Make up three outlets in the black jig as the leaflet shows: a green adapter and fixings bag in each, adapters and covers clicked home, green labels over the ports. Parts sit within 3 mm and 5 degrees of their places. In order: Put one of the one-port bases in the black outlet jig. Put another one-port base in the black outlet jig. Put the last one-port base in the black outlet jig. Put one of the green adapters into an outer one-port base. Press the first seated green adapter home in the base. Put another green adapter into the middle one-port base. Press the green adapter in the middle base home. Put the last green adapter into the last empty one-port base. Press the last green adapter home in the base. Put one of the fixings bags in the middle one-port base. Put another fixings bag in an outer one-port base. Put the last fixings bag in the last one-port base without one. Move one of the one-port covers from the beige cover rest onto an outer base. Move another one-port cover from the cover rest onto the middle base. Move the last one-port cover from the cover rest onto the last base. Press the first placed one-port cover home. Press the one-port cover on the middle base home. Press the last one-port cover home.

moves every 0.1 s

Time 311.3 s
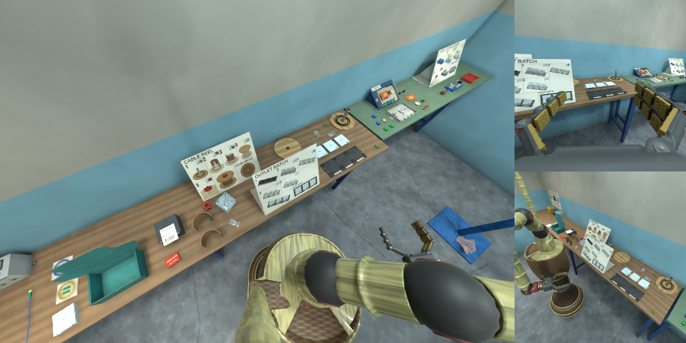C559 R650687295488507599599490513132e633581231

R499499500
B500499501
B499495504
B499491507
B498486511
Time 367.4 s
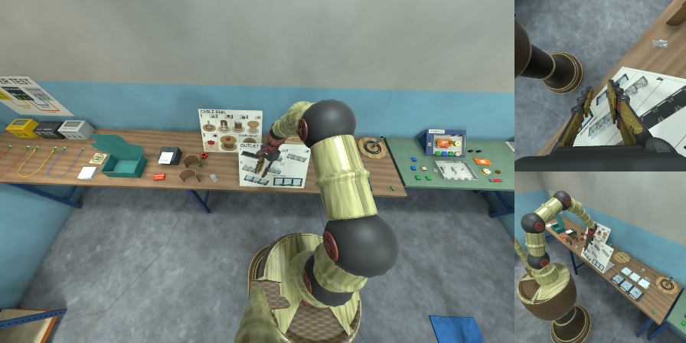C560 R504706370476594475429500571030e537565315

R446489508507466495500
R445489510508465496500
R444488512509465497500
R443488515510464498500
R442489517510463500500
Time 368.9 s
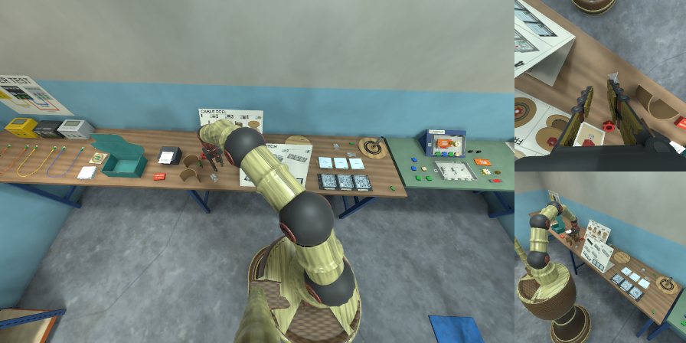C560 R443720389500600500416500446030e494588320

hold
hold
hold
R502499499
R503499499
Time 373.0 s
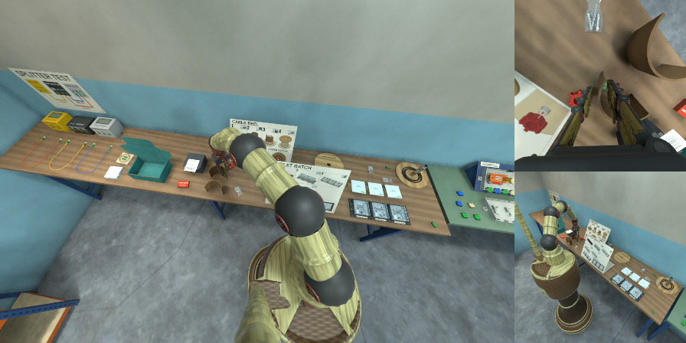C560 R449742392498600498419497442030e495603327

R504522501
R503516500
R502509499
R501503499
hold
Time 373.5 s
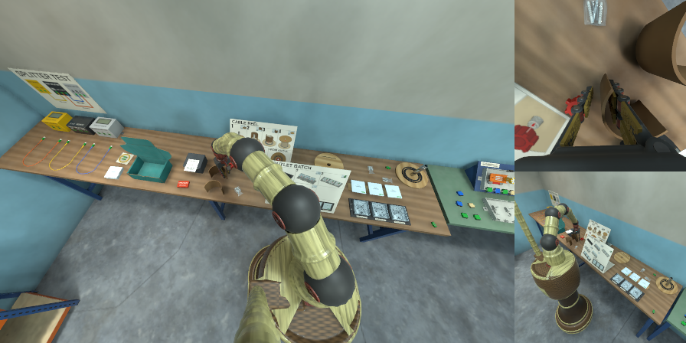C560 R449750393498600498419497442030e494609329

hold
R500500497500500500532
R498500495
R497500493
R498500493
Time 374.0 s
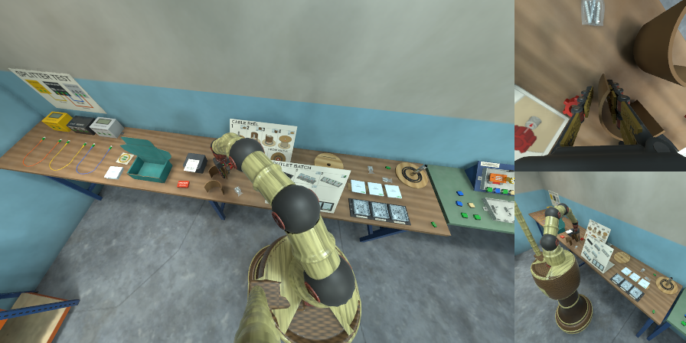C560 R448750392498600498419497442030e494609329

R498499494
R498500494
R498500495
R498499495
R497499495
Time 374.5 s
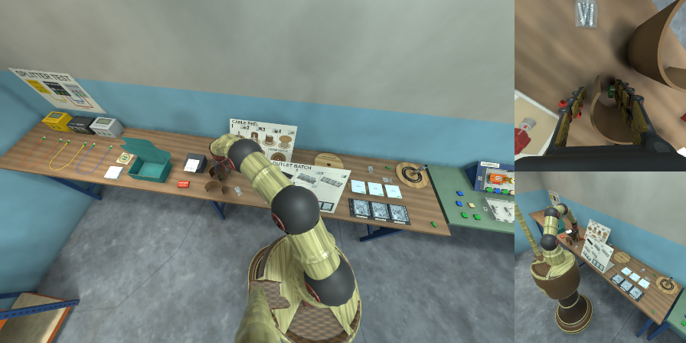C560 R446750390498600498419497442062e493609328

R496498495
R498496496
R501493498
R506486503
R509481507
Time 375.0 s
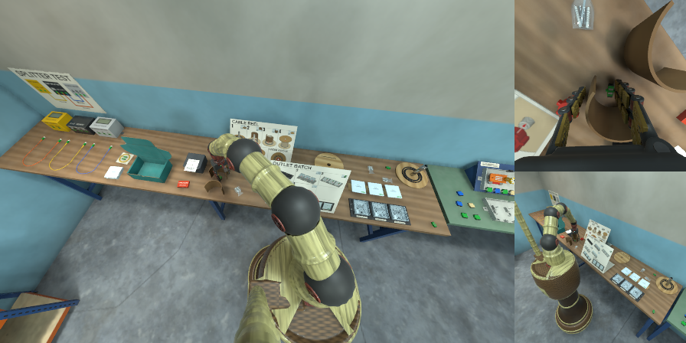C560 R446748389498600498419497442062e493606327

R507485506
R504494501
hold
hold
hold
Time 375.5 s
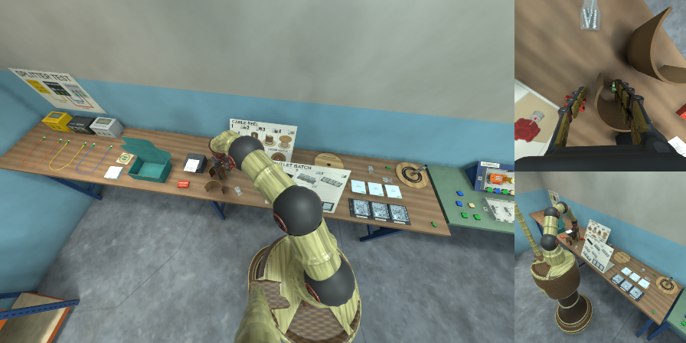C560 R447745391498600498419497442062e494605327

hold
R502497498
hold
hold
hold
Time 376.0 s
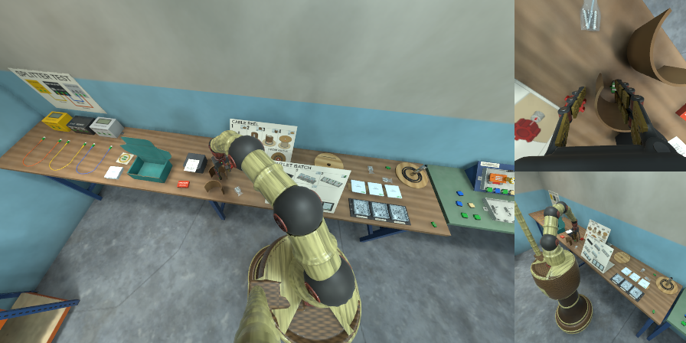C560 R448744391498600498419497442062e494604327

R502486500500500500468
R503473501
R503461501
R503458499
R497458496500502500500
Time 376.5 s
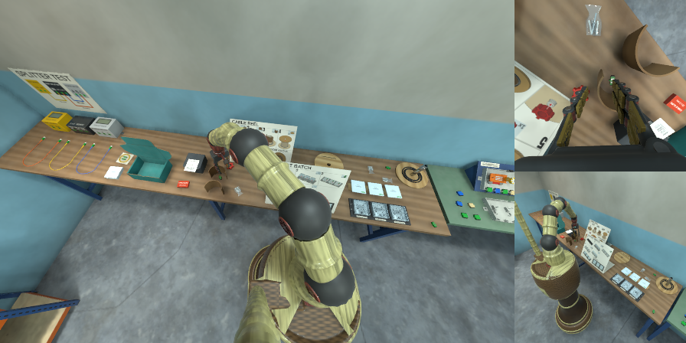C560 R448728392498600499419497442047e496594324

R490463492500505499500
R481480487500509498500
R477496484501511498500
R483507486500509499500
R491507493500505500500
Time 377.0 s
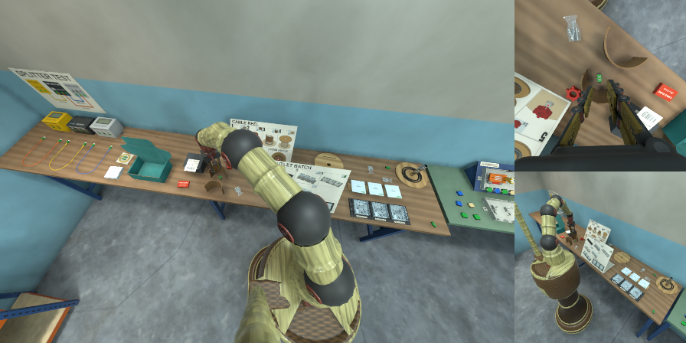C560 R439723386500600500411500455030e493590320

R499504497
hold
hold
hold
hold
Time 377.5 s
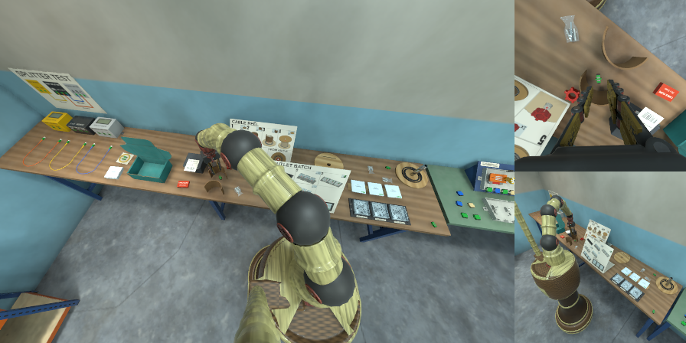C560 R439724386500600500410499456030e492591320

hold
R500499499
hold
hold
hold
R502507499501499498500
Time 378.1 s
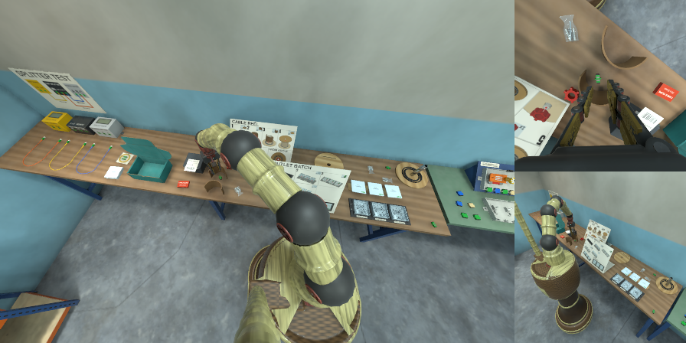C560 R439725386500600500410499455030e492591320

R502518500502499497500
R502530500502498496500
R502535502502498497500
R504537501502499498500
R504533501
